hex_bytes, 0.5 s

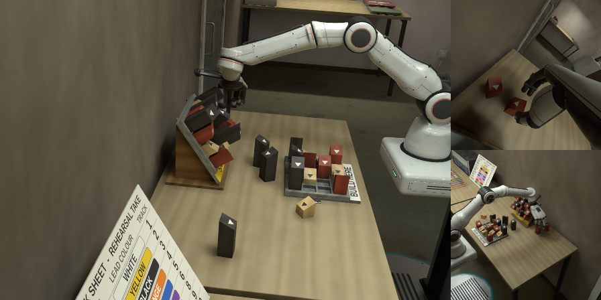R 33 712 1750, 0 100 0, 7 0 100, 58, tips 22 26 177, 34 106 178, 9 106 178, -14 57 94, -30 55 85. Base. Camera 814, 3 44 90, 100 -6 0

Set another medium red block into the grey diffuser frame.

7FE7FE97980481A7FEB0D8038548018007958007FF795800800800800800800800800800800
